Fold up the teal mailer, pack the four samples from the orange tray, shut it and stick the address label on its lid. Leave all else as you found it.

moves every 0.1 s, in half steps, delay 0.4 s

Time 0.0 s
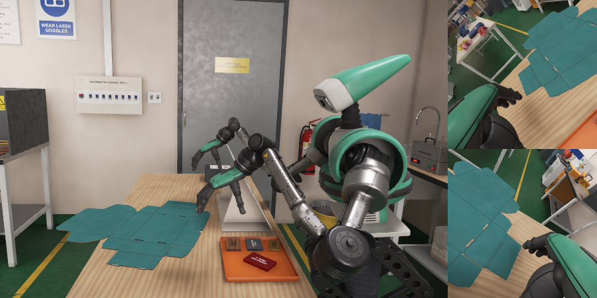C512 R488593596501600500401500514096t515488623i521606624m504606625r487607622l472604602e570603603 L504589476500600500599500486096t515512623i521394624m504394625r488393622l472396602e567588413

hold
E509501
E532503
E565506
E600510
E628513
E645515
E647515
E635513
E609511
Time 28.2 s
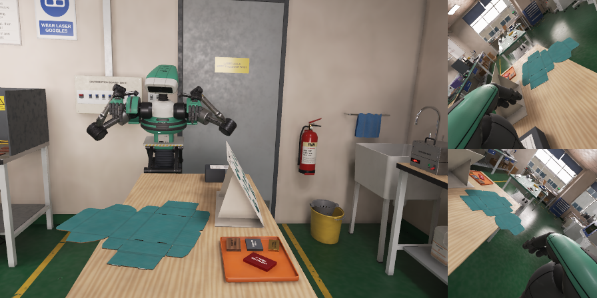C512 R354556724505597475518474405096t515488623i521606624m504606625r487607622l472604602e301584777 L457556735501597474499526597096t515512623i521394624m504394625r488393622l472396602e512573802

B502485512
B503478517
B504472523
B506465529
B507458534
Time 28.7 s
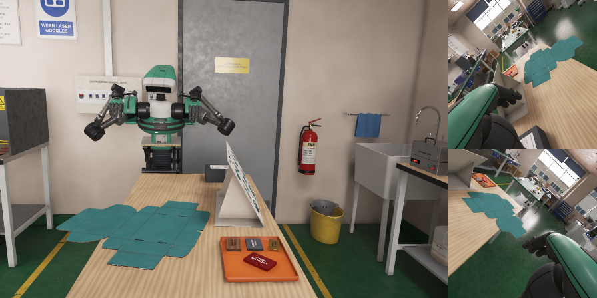C512 R355556721506597475522474406096t515488623i521606624m504606625r487607622l472604602e299584771 L458556735501597474495526597096t515512623i521394624m504394625r488393622l472396602e509573804

B507453539
B509448543
B510443547
B511438551
B511434554
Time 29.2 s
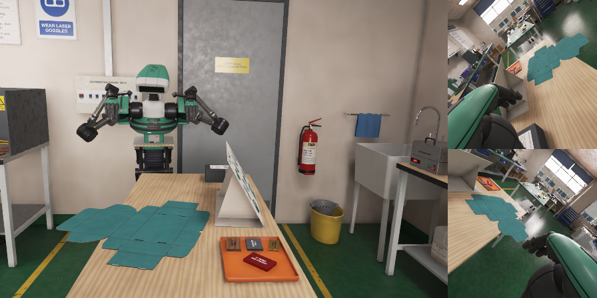C512 R351556714508597475529474408096t515488623i521606624m504606625r487607622l472604602e291584759 L452556736503597474487526596096t515512623i521394624m504394625r488393622l472396602e497573809

B513431557
B513428559
B514426561
B514424562
B515423563
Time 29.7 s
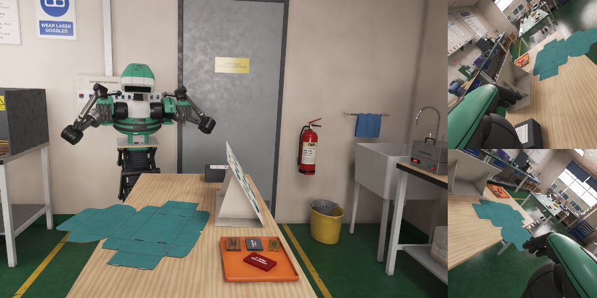C512 R345556699512597477544474414096t515488623i521606624m504606625r487607622l472604602e279584733 L441556738508597475471526592096t515512623i521394624m504394625r488393622l472396602e474573817

B515423563
B515423563
B514425562
B513426561
B513429559
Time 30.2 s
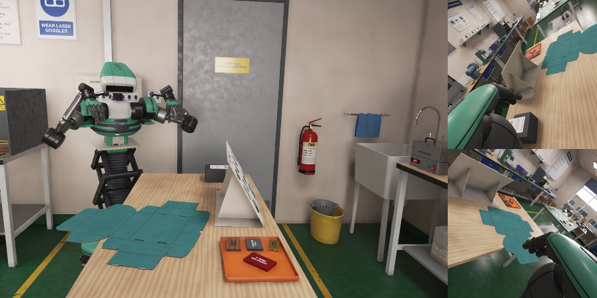C512 R342556678516597480561474425096t515488623i521606624m504606625r487607622l472604602e270584698 L427556737513597478453526584096t515512623i521394624m504394625r488393622l472396602e443573822

B513431557
B512434554
B511438550
B510443547
B509448543
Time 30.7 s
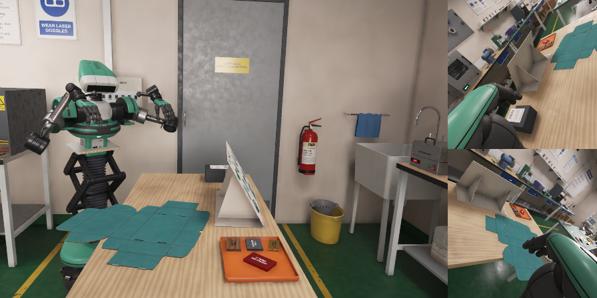C512 R343556657520597484576474440096t515488623i521606624m504606625r487607622l472604602e268584662 L414556733517597481436526572096t515512623i521394624m504394625r488393622l472396602e411573819

B507453539
B506459533
B506465528
B505471523
B503478518
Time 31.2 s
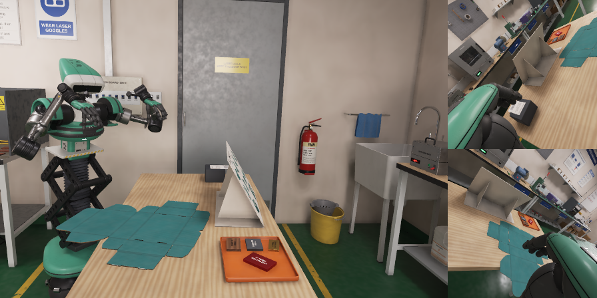C512 R348556641523597488585474454096t515488623i521606624m504606625r487607622l472604602e273584632 L404556728520597484424526560096t515512623i521394624m504394625r488393622l472396602e387573812

B502485512
B501493506
B501495504
B504490505
B508479510
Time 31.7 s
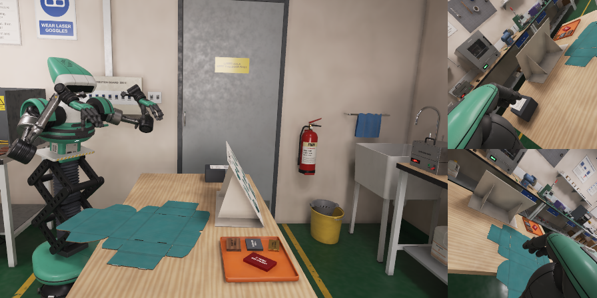C512 R351556632524597490589474463096t515488623i521606624m504606625r487607622l472604602e278584617 L399556724522597486419526553096t515512623i521394624m504394625r488393622l472396602e374573807

B513469515
B516459520
B520451524
B523444528
B526439531
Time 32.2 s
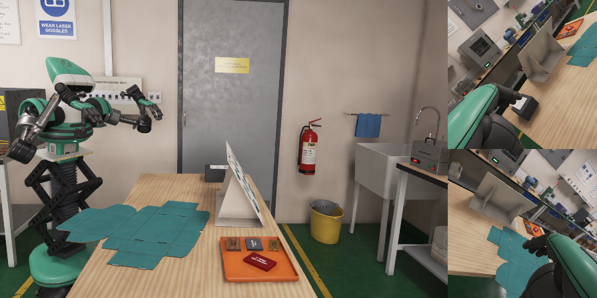C512 R353555630524597490590474465096t515488623i521606624m504606625r487607622l472604602e280584611 L399556723522597486418526550096t515512623i521394624m504394625r488393622l472396602e371573803

B527435533
B528433534
B528433533
B527435532
B525440530
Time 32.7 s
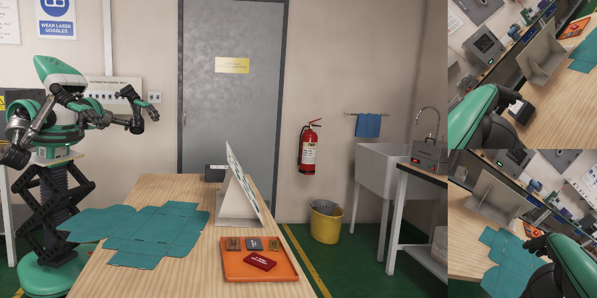C512 R359556610525597493593474473096t515488623i521606624m504606625r487607622l472604602e288584585 L397556706523597488414526543096t515512623i521394624m504394625r488393622l472396602e363573784

B522445528
B519453524
B515461519
B512471514
B507481509
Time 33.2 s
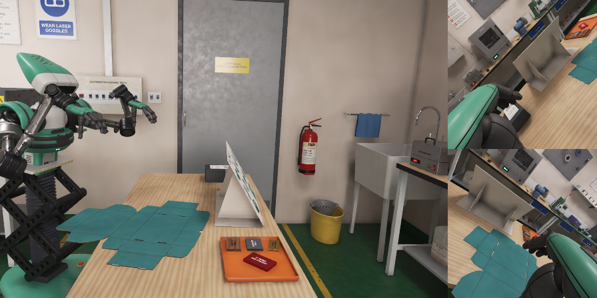C512 R371556584525597496595474483096t515488623i521606624m504606625r487607622l472604602e303584553 L398556684524597492409526533096t515512623i521394624m504394625r488393622l472396602e354573759

hold
hold
hold
hold
hold
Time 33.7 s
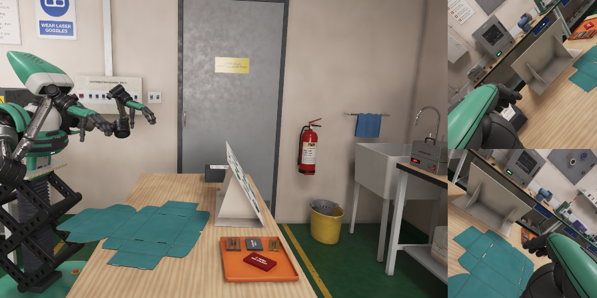C512 R379556571526597498596474489096t515488623i521606624m504606625r487607622l472604602e313584536 L399556673525597493407526527096t515512623i521394624m504394625r488393622l472396602e351573745

hold
hold
hold
R499502503 L499502503
R502514499e501512497 L502514499e505518496
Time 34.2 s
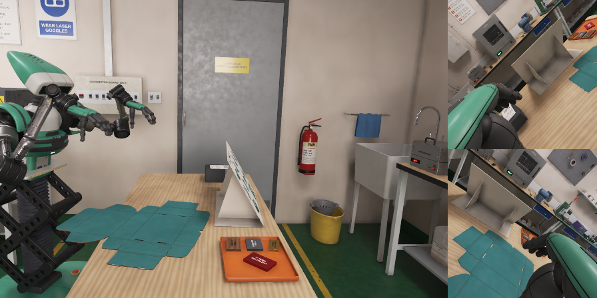C512 R379556572526597497596474490096t515488623i521606624m504606625r487607622l472604602e313584536 L399556673525597493407526527096t515512623i521394624m504394625r488393622l472396602e351573745

R504534499501500502500e506530494 L504534499501500502500e512542492
R504552499e509546490 L504552499e517560488
R504554499e509550490 L504554499e518564490
R500548500e509548489 L502548499e518560492
R496536499e516540490 L496536501e522552490
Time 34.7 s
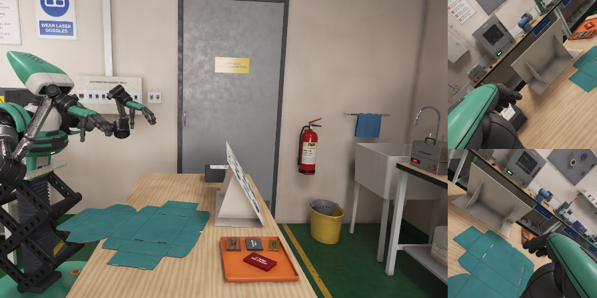C512 R379557572526597497596474490096t515488623i521606624m504606625r487607622l472604602e313584535 L399557674525597493407526527096t515512623i521394624m504394625r488393622l472396602e351574745

R494518500499500498500e518524490 L494516502499500498500e524536490
R496502501e511506494 L494500502
hold
hold
hold
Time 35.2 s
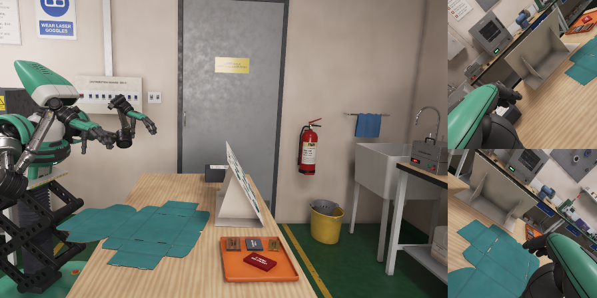C512 R380570572525597498596475489096t515488623i521606624m504606625r487607622l472604602e315596533 L400570673524597493407525527096t515512623i521394624m504394625r488393622l472396602e355589743

hold
E502500
R500500500 E513499
E529497
E537497
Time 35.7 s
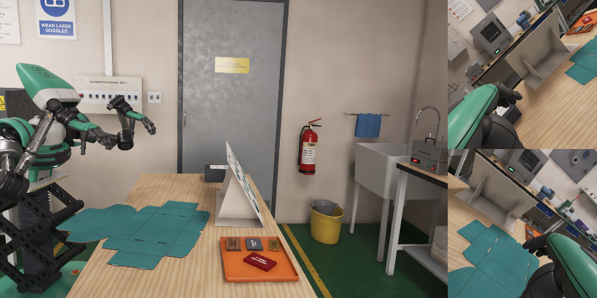C512 R379570572526597497596474490096t515488623i521606624m504606625r487607622l472604602e316597532 L399569674525597493407526527096t515512623i521394624m504394625r488393622l472396602e357591742

L499500498 E530497
hold
hold
hold
hold
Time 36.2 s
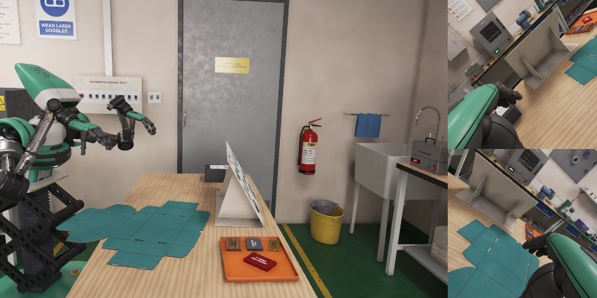C512 R379570572526597497596474490096t515488623i521606624m504606625r487607622l472604602e316597532 L399570674525597493407526527096t515512623i521394624m504394625r488393622l472396602e357591742

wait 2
B501499500
B504495500
B509488500
B515480501
B521472501
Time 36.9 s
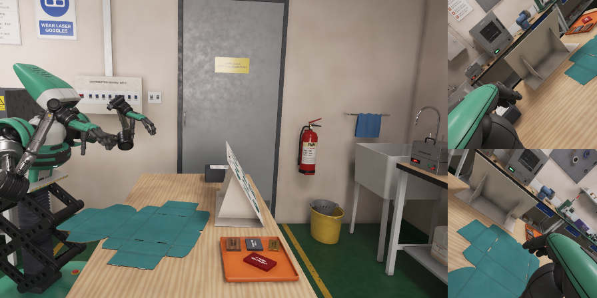C512 R379570572526597497596474490096t515488623i521606624m504606625r487607622l472604602e316597532 L399570673525597493407526527096t515512623i521394624m504394625r488393622l472396602e357591742

B527465501
B532459501
L502500498 B536454502
B539449502
B541446501
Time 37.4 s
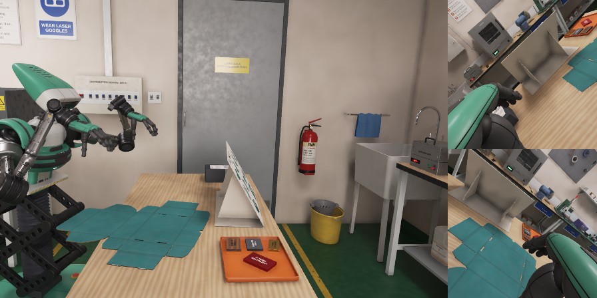C512 R384570562526597497596474490096t515488623i521606624m504606625r487607622l472604602e321597524 L404570664525597493407526527096t515512623i521394624m504394625r488393622l472396602e361591734

B542445501
B543445501
B542446502
B540448502
B537452502
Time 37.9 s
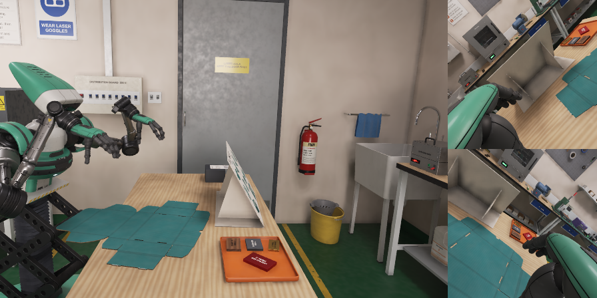C512 R397570538526597497596474490096t515488623i521606624m504606625r487607622l472604602e334597498 L416570640525597493407526527096t515512623i521394624m504394625r488393622l472396602e374591708

B533457501
B528463501
B523470501
B517478501
B511486500
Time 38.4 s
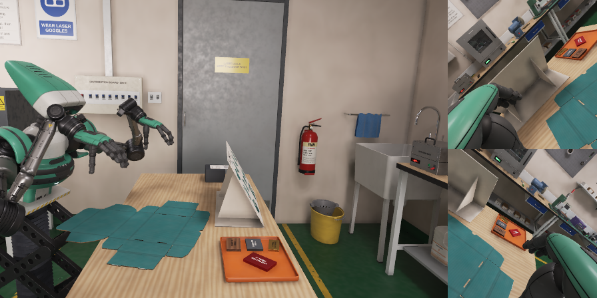C512 R414570506526597498596474491096t515488623i521606624m504606625r487607622l472604602e350597468 L433570608525597493407525526096t515512623i521394624m504394625r488393622l472396602e388591678

hold
hold
hold
hold
hold
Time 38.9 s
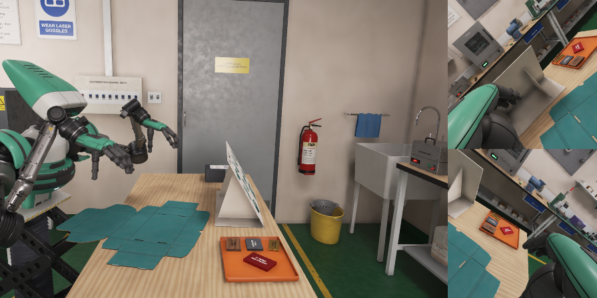C512 R421570492525597498596474491096t515488623i521606624m504606625r487607622l472604602e358597453 L440570594524597494407525526096t515512623i521394624m504394625r488393622l472396602e396591663

hold
hold
hold
hold
Li499500500m500508500r500502501
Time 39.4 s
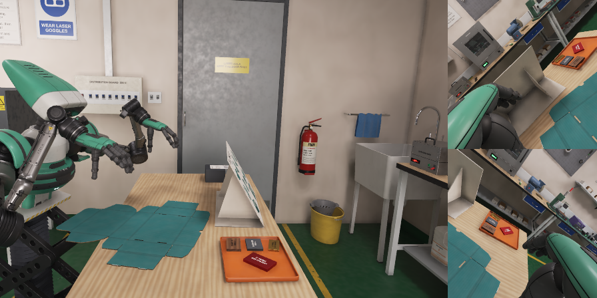C512 R421570493526597498596474491096t515488623i521606624m504606625r487607622l472604602e358597453 L439570595525597493407525526096t515512623i521394624m504394625r488393622l472396602e396591663

Li497500500m500530494r500525500l501510505
Li495500500m501553474r501555484l504540505
Li495500500m502552453r502560458l507562484
Lm502531457r502540446l506553458
Lm501510474l503525457
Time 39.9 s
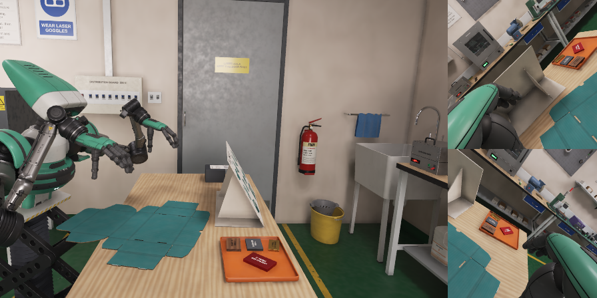C512 R421570493526597498596474491096t515488623i521606624m504606625r487607622l472604602e358597453 L439570595525597493407526526096t515512623i521394624m504398625r488394622l472396602e396591663

Ll500504472
Lr500500495l500500492
Ll501500498
Ri499500500m500491500r500498500 Ll501500498
Ri497500500m500470494r500475500l501490505 Ll500499497
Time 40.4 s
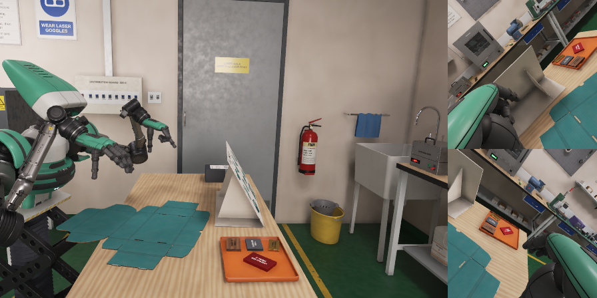C512 R421570493526597498596474491096t515488623i521606624m504606625r487607622l472604602e358597453 L439570595525597493407526526072t515512623i515395624m506456577r490460571l479462571e396591663

Ri495500500m501447474r501445484l504460505 Ll500500498
Ri495500500m502448453r502440459l507438484 Ll500500499
Rm502469457r502460446l506447457
Rm501490474l503474456
Rl500497472
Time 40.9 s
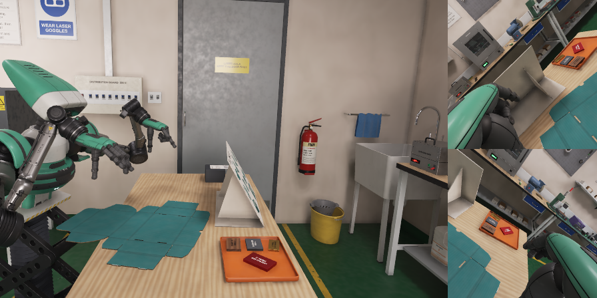C512 R421570493526597498596474491093t515488623i519606624m504586623r487592622l472599605e358597453 L439570595525597493407526526072t515512623i515395624m506456575r490460566l478461560e396591663

Rl500500492
R500504500500496500500t500503501i500491502m500500499r500500499l501501496 L499504496500504500500t500497501i500509502
R496520503500484500500t500509502i500486502e469510487 L503520483502516502500t500491502i500514502e485496519
R495538507498470502500t500511501i500484497e445516477 L507538470505530503500t500489501i500516497e480502522
R494546509498462502500t500511500i500488493l500500499e440526484 L507546462505538503500t500488501i500512493e482514513
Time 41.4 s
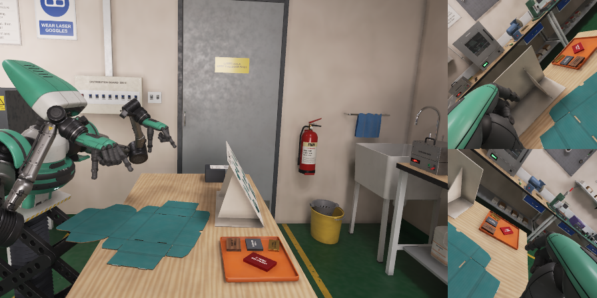C512 R421570493526597498596474491072t515488623i515605624m506544575r490540567l478539562e358597453 L439570595525597493407526526072t515512623i515395624m506456575r490460566l478461560e396591663

R496548509498460502500t500509498i500489486 L507548460503540504500t500491498i500511486
R497548509500462502500t500509493i501489486 L509548460503538504500t500491493i501511486
R497548509500462502500t500512485i500497492 L509548460505538503500t500489485i500503492
R495546507500462502500t500511484i500497495 L507548460504540501500t500489484i500503495
R495546507498460502500t500509490i499501499 L507548460504540501500t501492490i500499499
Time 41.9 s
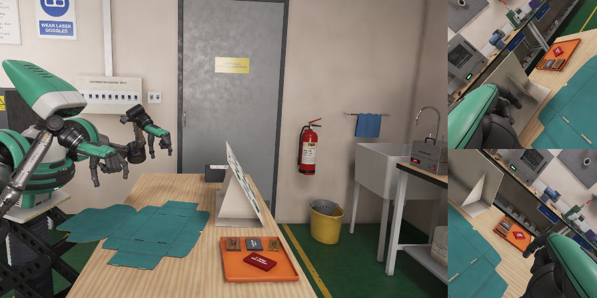C512 R420577495525597502596475511049t515500624i515586620m506544574r490540566l479539560e350600450 L440577589521597491414523545049t515499625i515414620m506456575r490460566l478461560e393592665

R496546509498460502500t499504502i501493497m500500499r500501498l501500499 L507548460505538503500t499496502i501507497m500500498r500499499l501500499
R496548509498462500500t500499500i500499499m501500500r500501500l501500500 L509548460505538503500t500501500i500501499m500500499r500499500
R497548509498462500500t500503497i500497498m500500499r500500499 L507548460503538504500t500498497i501502499
R496548509498462502500t501510494i501494498m500500497r500500498l500500498 L507548460503538504500t501491494i501505499m500500498r500500498l500499498
R496546509498460502500t501501498i500501501m500500501r501500500l500499500 L507548460505538503500t500498497i500499500m500500501r500500501l500500501
